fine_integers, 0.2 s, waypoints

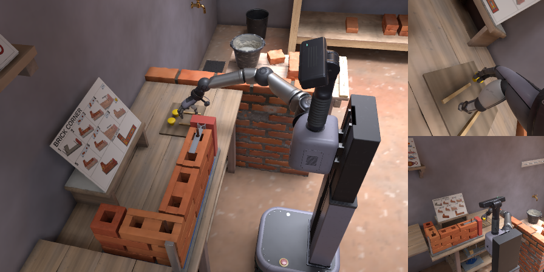R 645 -277 89, 0 -1 -100, 93 36 0, 62, tips 13 2 105, 20 76 105, 5 76 105, -8 34 55. Base. Camera 167 1003 1344, 21 -66 -72, -97 -23 -7
64494,-27674,8888,17794,25859,-90,6199,1272,183,10468,1982,7635,10532,497,7648,10511,-842,3387,5521,0,0,0

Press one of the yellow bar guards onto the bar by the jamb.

64830,-27926,8512,17832,25904,-93,6204,1284,201,10405,1975,7670,10498,496,7665,10512,-843,3428,5563,3331,-2096,-18
